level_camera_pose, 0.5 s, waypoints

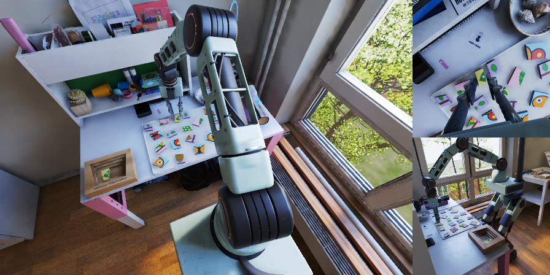R -151 670 627, 1 100 -1, 99 -1 10, 30. Base. Head -22 55. Camera 728, 0 82 57, 100 0 0
R462668407501600499599499510030 B500500500 E500500

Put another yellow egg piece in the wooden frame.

R462675406500600500599500510030
